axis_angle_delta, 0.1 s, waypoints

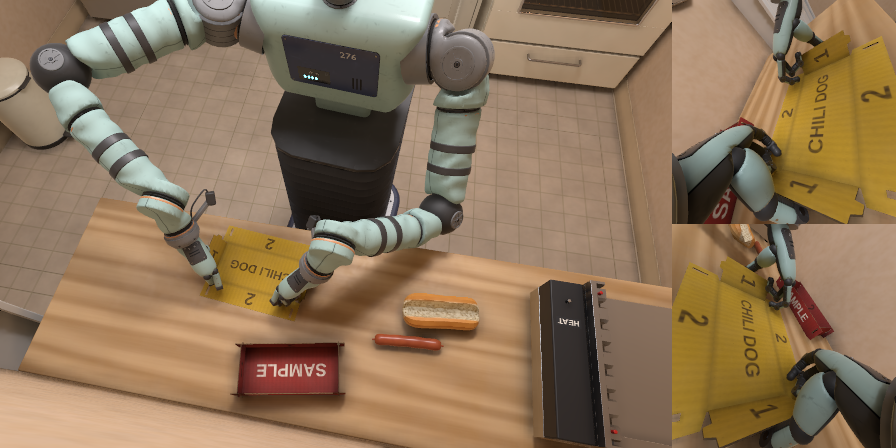R 501 -152 866, -4 -3 -100, 73 68 -5, 29, tips 12 11 91, 13 68 91, 5 37 63. L 498 33 867, -5 4 -100, -76 65 6, 29, tips 13 -11 90, 13 -68 91, 5 -37 62. Camera 704 181 1703, -41 -12 -90, -27 96 -1

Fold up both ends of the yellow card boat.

right position: 0.0 0.8 0.1; rotation: -0.72 0.69 0.03 1.7; gripper: 2.9; thumb: 0.1 0.0 -0.1; index: 0.1 0.0 0.0; middle: 0.0 0.0 0.0
left position: -0.2 -0.7 0.1; rotation: 0.75 0.66 -0.08 1.7; gripper: 2.9; thumb: 0.0 0.0 0.0; index: 0.0 0.1 0.0; middle: 0.0 0.0 -0.1
